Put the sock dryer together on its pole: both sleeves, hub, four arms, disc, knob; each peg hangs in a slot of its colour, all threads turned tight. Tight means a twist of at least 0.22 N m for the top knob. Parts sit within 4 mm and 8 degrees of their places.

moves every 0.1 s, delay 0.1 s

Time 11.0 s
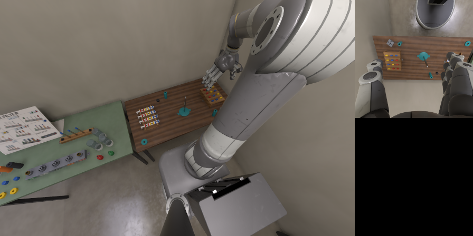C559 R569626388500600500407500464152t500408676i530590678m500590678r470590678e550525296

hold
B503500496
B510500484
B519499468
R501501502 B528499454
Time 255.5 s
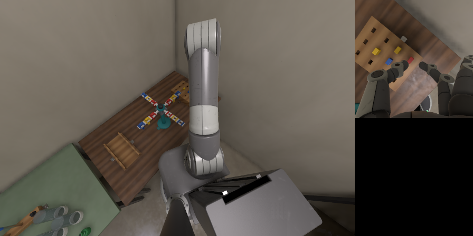C559 R554684433502596527599503483026t500474676i530622659m500523678r470625657e522553347

R497498506482527506500
R498499506482529508500
R500503506482530511500
R499508504487523510500
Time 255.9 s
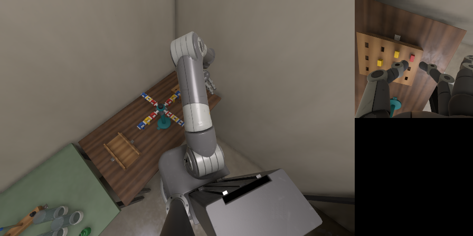C559 R553684435496600500581503442026t500474676i530622659m500523678r470625657e517568358

R499515502494511506500
R499514499498503502500
R499507499
R500501500500500501500
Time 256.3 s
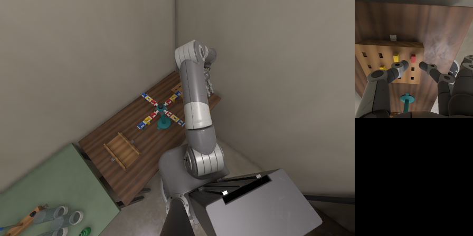C559 R553688436491599495575503434026t500474676i530622659m500524678r470625657e519573361

hold
hold
R500503501
R500507501
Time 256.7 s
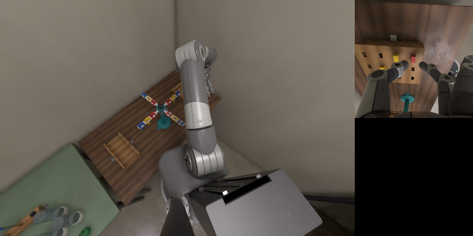C559 R553689436490599495575504434026t500474676i530622659m500524678r470625657e519574362

R499511500
R499513499
R499514499
R499512500
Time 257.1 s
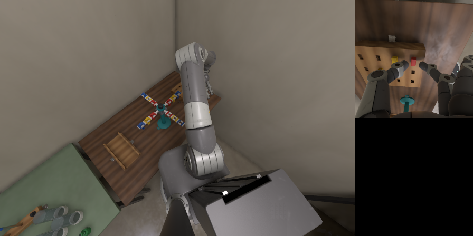C559 R552694436490599495575504434026t500474676i530622659m500524678r470625657e519576363

R499508500
R499505499
hold
R499503500m500501500
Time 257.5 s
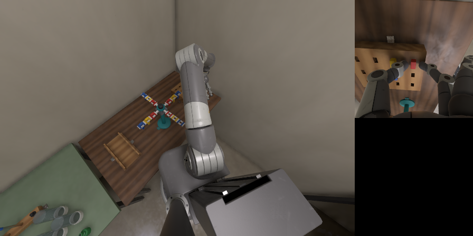C559 R552696436491599495575504434025t500474676i530622659m500523678r470625657e519577364

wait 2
Rt500504500i500503497m500498501
Rm500497501
Rt500504500
Rt500504500i500503497m500496500
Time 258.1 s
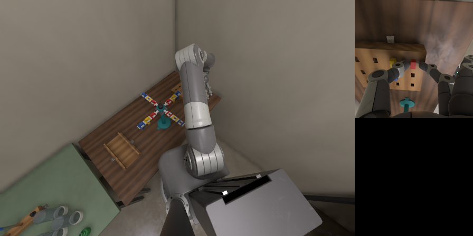C559 R552696436491599495575504434022t500477676i530622660m500522678r470625657e519578364

Rt500504500m500495500
Rt500504500
Rt500504500m500496500
Rt500504500m500496500
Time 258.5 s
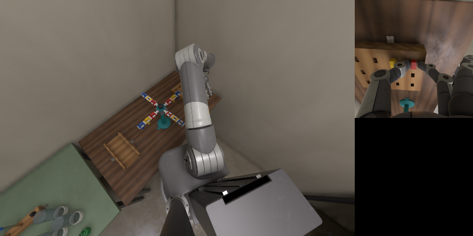C559 R552696436491599495575504434014t500481676i530621661m500519678r470625657e519578364

Rt500504500
Rt500499500m500501500
Rt500507497i500502498m500489496r500497503
Rt500515493i500499501m500476489r500493506
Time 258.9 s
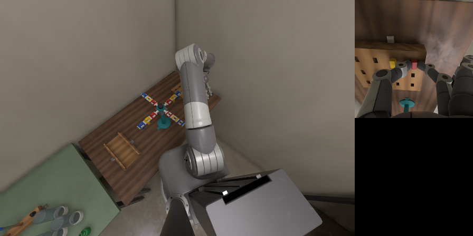C559 R552696436491599495575504434012t500483676i530621661m500518677r470625657e519578364

R500500499t500521490i500495504m500468484r500493506
R500490499499499499500t500521490i500493505r500492506
R499477500498499497500i500492506r500492506
R499463501497500496500i500492506r500492506
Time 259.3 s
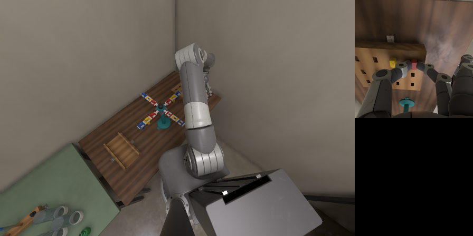C559 R552694435492599494575503434007t500484675i530614666m500515676r470617663e518576362

R498455499497498496500i500492505r500492505
R489454487497492497500i500495503r500492505
R480457473497485498500i500498501r500492505
R472463462498479498500i500496502r500492505
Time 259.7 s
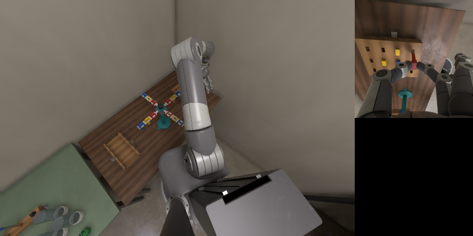C559 R549675432497600490580496441007t500484675i530606671m500515676r470607670e512563354

R469469457499477499500i500495503r500492505
R468474455499475500500
R467476453498474500500i500496502r500496502
R466476452498473499500
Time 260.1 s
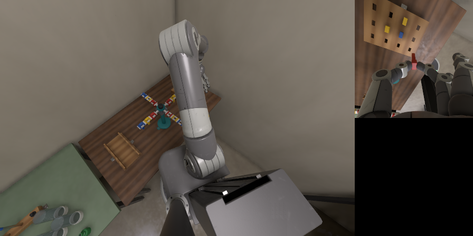C559 R536662413502600491596495473007t500484675i530602674m500515676r470599675e507544334

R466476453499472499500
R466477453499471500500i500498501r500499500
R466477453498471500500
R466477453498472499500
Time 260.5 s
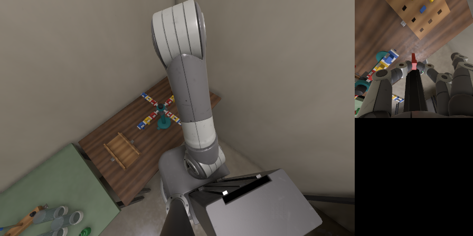C559 R521651393507600493599494515007t500484675i530599675m500515676r470596676e510530310

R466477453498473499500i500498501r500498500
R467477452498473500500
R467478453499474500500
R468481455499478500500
